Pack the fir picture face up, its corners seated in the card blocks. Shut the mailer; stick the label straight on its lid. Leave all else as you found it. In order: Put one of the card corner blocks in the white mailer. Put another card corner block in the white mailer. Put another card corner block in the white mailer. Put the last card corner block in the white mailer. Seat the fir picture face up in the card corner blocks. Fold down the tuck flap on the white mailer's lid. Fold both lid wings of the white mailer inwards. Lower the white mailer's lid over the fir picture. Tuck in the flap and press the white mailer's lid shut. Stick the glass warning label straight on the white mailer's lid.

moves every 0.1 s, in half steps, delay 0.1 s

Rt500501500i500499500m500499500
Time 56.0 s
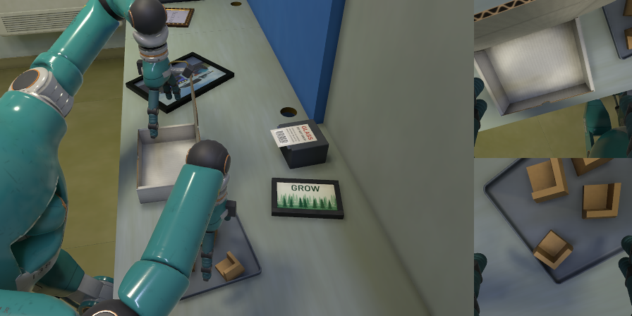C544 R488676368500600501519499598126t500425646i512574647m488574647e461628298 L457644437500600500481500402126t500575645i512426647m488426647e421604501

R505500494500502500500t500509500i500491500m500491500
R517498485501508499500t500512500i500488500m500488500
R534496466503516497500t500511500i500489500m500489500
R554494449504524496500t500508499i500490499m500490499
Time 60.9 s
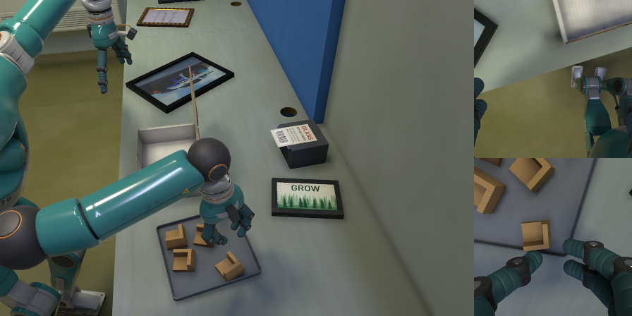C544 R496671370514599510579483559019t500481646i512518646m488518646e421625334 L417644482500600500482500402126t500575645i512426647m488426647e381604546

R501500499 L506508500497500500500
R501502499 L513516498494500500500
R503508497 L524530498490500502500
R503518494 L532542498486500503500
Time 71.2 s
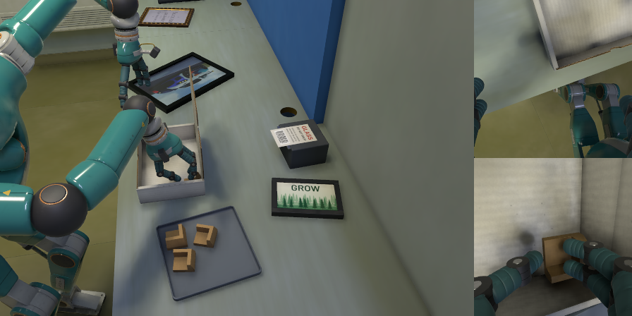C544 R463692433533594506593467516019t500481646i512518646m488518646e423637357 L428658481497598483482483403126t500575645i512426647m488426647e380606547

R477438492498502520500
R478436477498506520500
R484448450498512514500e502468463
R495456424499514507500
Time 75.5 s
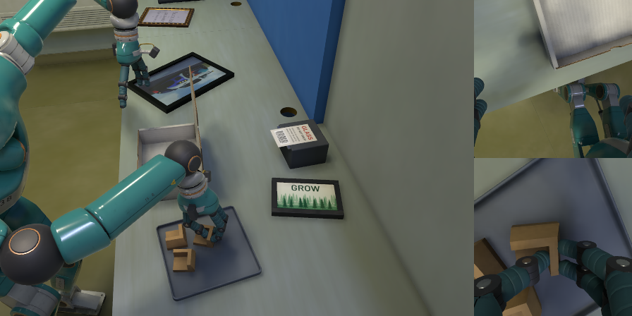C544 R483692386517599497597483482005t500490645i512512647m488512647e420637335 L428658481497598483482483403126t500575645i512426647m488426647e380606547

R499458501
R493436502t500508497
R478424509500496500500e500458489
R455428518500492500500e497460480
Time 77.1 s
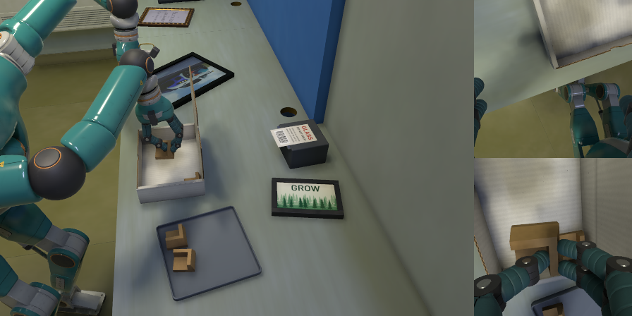C544 R455671439517599501598483509005t500489645i512511646m488511646e422625371 L428658481497599483482483403126t500575645i512426647m488426647e380606547

R506512599500492500500e454492610
R511512570501492499500
R511508541
L500500500
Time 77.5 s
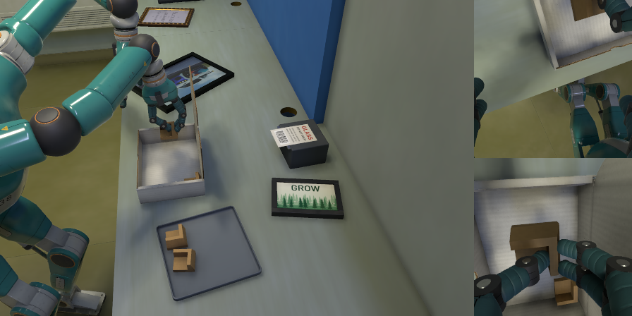C544 R455673463517599502597483516005t500489645i512511646m488511646e413623395 L428658481497598483482483403126t500575645i512426647m488426647e380606547

hold
hold
hold
R501516499
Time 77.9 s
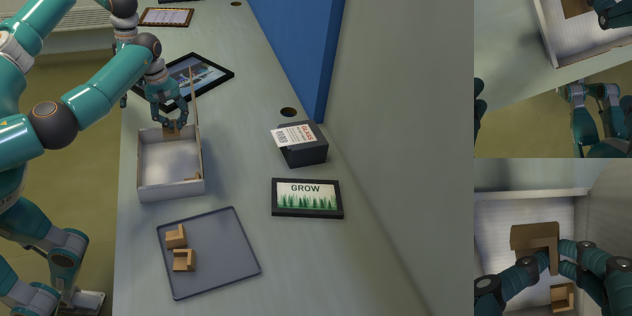C544 R456674465517598503597483517005t500489645i512511646m488511646e411623397 L428658481497598483482483403126t500575645i512426647m488426647e380606547

R501536499
R500554500
R500566500
R500562500
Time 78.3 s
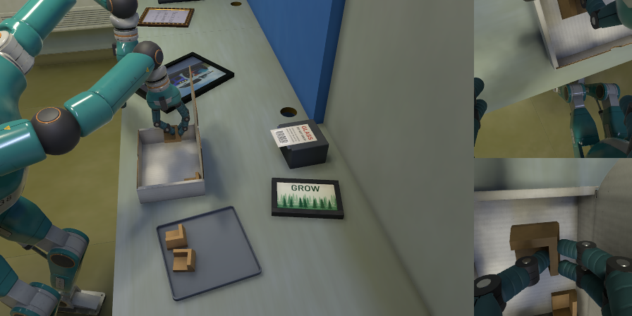C544 R456681465517598503597483517005t500489645i512511646m488511646e411627397 L428658481497598483482483403126t500575645i512426647m488426647e380606547

R501550499
R500534500
R499520499
R500508500
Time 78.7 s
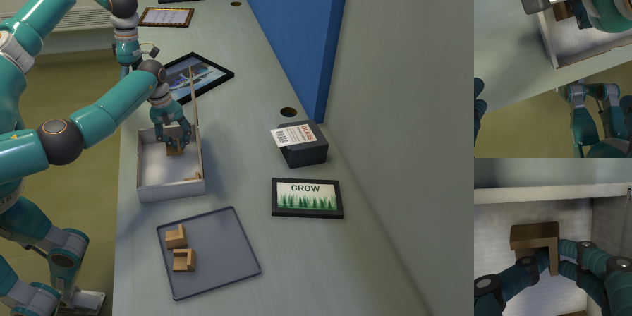C544 R456691465517598503597483517005t500489645i512511646m488511646e411633397 L428658481497598483482483403126t500575645i512426647m488426647e380606547

hold
R500500500
hold
Rt500506497i500495498m500495498
R500498500t500502499i500498499m500498499
R500496500t500499500i500501500m500501500
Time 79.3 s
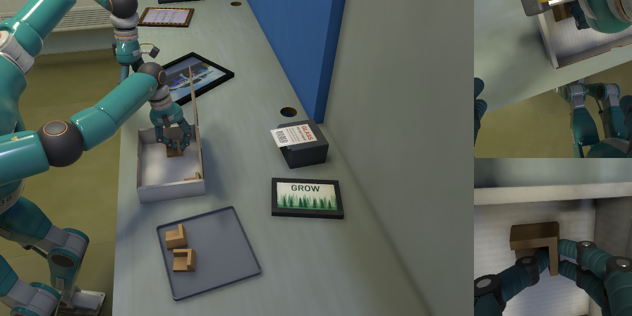C544 R456693465517598503597482517005t500489645i512511646m488511646e411634397 L428658481497598483482483403126t500575645i512426647m488426647e380606547

R500490500t500498500i500502500m500502500
R499484499t500497500i500504500m500504500
R489476495500500503500t500496500i500504500m500504500
R477472489500500506500t500494500i500504500m500505500e516484474
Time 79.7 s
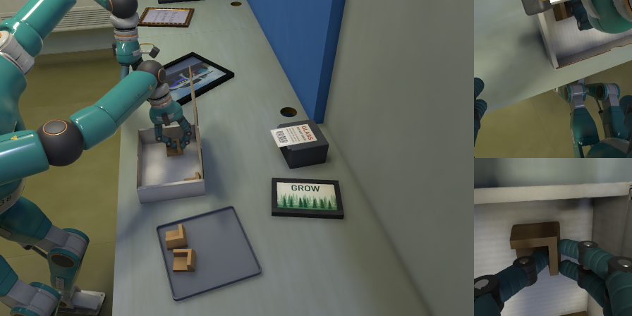C544 R456691465517598503597482516009t500487645i512513646m488513646e411633396 L428658481497598483482483403126t500575645i512426647m488426647e380606547

R461486483499500507500i500503500m500503500e520494461
R451510479499500510500e520510464
R466526487
R490532496
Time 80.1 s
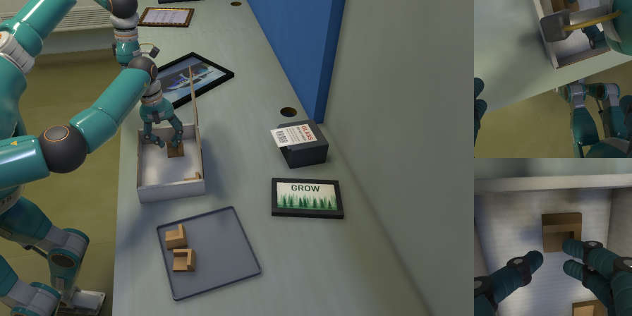C544 R448688461512599503598488517019t500481645i512517646m488517646e415632389 L428658481497598483482483403126t500575645i512426647m488426647e380607547

R509524508500500494500
R519512518502500486500
R526504522504500481500
R530504523502500480500
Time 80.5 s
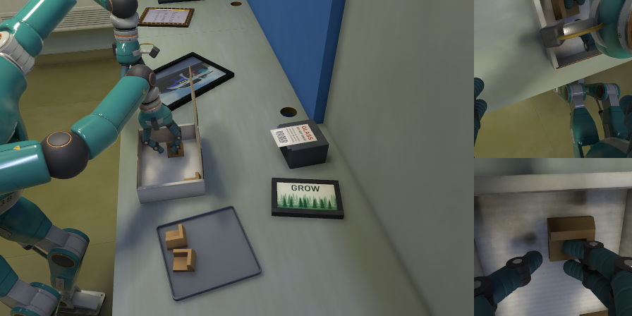C544 R449693463516599503597484517019t500481645i512518646m488517646e415635390 L428658481497598483482483403126t500575645i512426647m488426647e380607547

R530504523502500480500
R529504522504500481500
R525502518504500484500
R517502514502500489500
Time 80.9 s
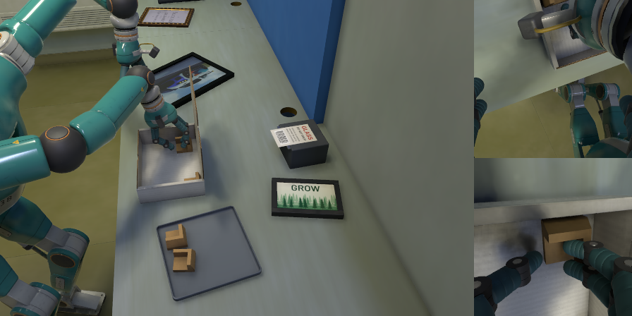C544 R455694467528596505594471516019t500481645i512518646m488518646e413635394 L428658481497598483482483403126t500575645i512426647m488426647e380606547

R510502507501500493500
R504500501
hold
R500500500
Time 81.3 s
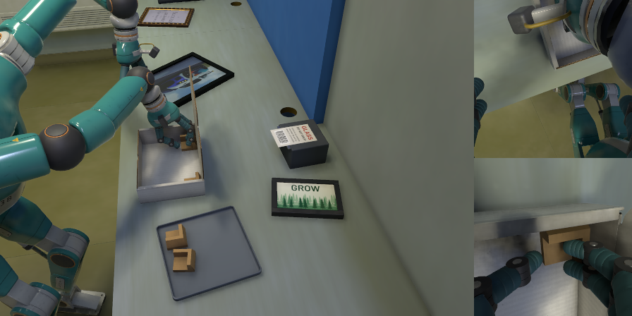C544 R458694469535593506592464515019t500481645i512518646m488518646e412635395 L428658481497598483482483403126t500575645i512426647m488426647e380606547

R500498500
R496492499499500504500
R491480495497500509500
R487458491498500514500
R481440482498500520500
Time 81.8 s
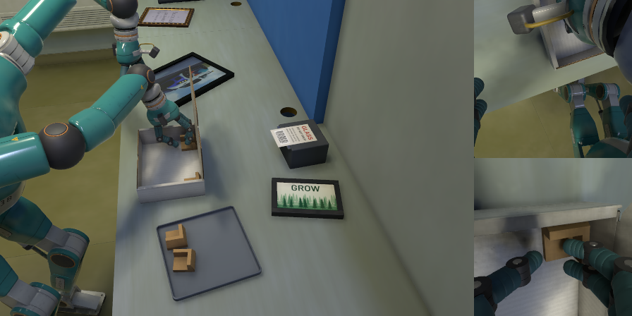C544 R458692469533594505593467516019t500481645i512518646m488518646e412634396 L428658481497598483482483403126t500575645i512426647m488426647e380606547

R482434467496500521500 L500498500500498500500
R484438447498502520500
R493452420498504514500e534480420 L500500500
R502470398e538488395
